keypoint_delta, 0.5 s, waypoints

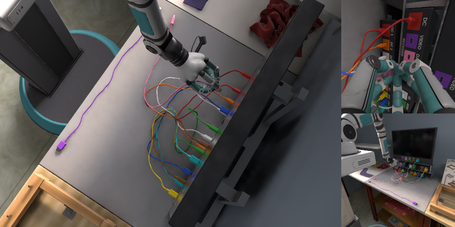R 149 1126 349, 72 58 -39, -6 -51 -86, 7, tips 0 -19 145, 5 -5 140, 6 6 143, -6 5 141, -20 1 144. Base. Camera 1274, 1 98 22, 100 -1 0

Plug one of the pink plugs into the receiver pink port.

R522509487499497494500504506t500509495i498504497m494494495r505496496l514497494
